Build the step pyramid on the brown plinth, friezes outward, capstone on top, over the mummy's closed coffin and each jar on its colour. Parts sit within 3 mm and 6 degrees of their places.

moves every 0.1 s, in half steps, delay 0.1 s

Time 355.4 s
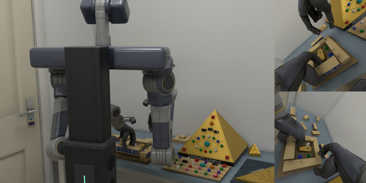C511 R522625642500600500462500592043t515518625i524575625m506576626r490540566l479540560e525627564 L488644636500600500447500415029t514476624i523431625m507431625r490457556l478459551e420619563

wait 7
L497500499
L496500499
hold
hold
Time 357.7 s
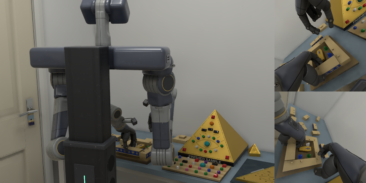C511 R522625642500600500462500592043t515518625i524575625m506576626r490540566l479540560e525627564 L489646636500600500448500415029t514476624i524431625m506431625r490457556l478459551e421619564

hold
hold
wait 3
Ri500501500 L499500498t502486497i499507499m500507498
Lt501500500i500501500m500501500
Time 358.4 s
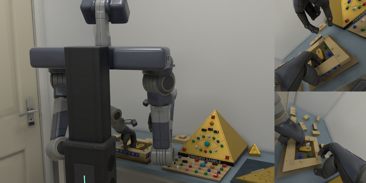C511 R522625642500600500462500592043t515518625i524575625m506576626r490540566l479540560e525627564 L489647637500600500448500415030t515476624i524431625m506431625r490457556l478459551e420619563

Lt500501500i500499500m500499500
Lt500502500i500497500m500497500
Lt500503500i500496500m500496500
Lt500505500i500495500m500496500r500501502l500501501
Lt500503500i500498500r500504504l501503503
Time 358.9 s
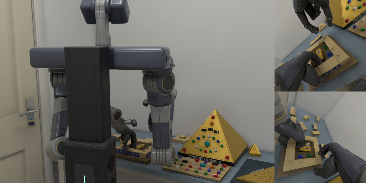C511 R522625642500600500462500592043t515518625i524576625m506576626r490540566l479540560e525627564 L489647636500600500448500415038t514480624i524427626m506427626r490457556l478459551e420619563

Li500499500r500501505l501502505
R498500501500502500500 L497496499r500501503
R499500504500504500500 L497488499r500499504l500500502
R499500515500510500500 L497470499r500499503l500500502
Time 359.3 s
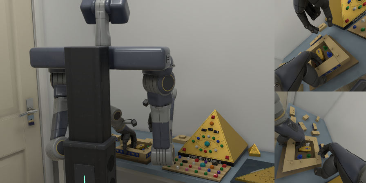C511 R522626642500600500463500593043t515518625i524576625m506576626r490540566l479540560e525627564 L489647636500600500448500415042t514482624i524425625m506425626r490459561l479461556e420619563

R501502534500520500500 L496446501r500499503
R500512557502534499500 L487426506500498500500r500500502l501500502e514520548
R502530580502548499500 L473414514e517524568
R503542594500558500500 L451424523500496500500r500501501l500500502
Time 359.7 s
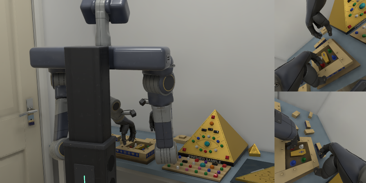C511 R522628652500600500482500598043t515518625i524576625m506576626r490540566l479540560e529626568 L487634638500600500449500414042t514482624i524425625m506425626r490458564l479461558e422621570

R501550603500562500500 L426446536500494500500r500501501
R502550599502558499500 L406468547498492501500
R501546584504552499500 L392488554498490501500
R501536563504540499500 L386498556500490500500
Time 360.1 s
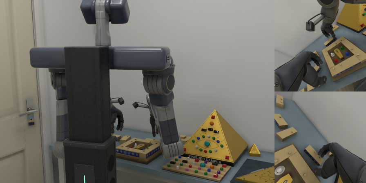C511 R523639673500600499525501597043t515518625i524576625m506576626r490540566l479540560e536624580 L470623647500600500453500412042t514482624i524425625m506425626r490459566l478461560e424624578

R501526540503526501500 L384500557502490499500
R501518521503514501500 L385498558502490499500
R501510508 L385498558501490502500
R498502501500502500500 L385500558501490502500
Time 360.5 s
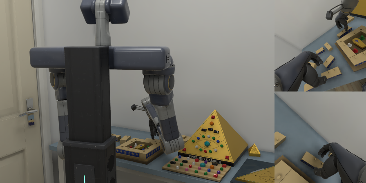C511 R523644682500600501541500591043t515518625i524576625m506576626r490540566l479540560e537622588 L444623660500600500460500408042t514482624i524425625m506425626r490459566l478461560e428624580

R499500498 L387500558500490500500
L395500553500490500500
L410498546500490500500
L433500532
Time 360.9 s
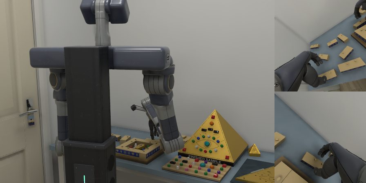C511 R523644682500600500542500591043t515518625i524576625m506576626r490540566l479540560e537621588 L420623672500600500467500406042t514482624i524425625m506425626r490459566l478461560e420627595

L456506519503496501500
L478508510
L492508503500498500500
hold
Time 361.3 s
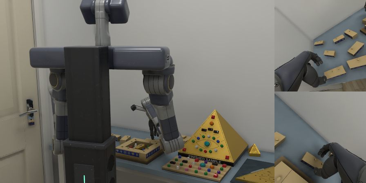C511 R523644682500600500542500591043t515518625i524576625m506576626r490540566l479540560e537621588 L412625677500600500470500405042t514482624i524425625m506425626r490459566l478461560e416626600

L499502498
hold
hold
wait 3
L504498499
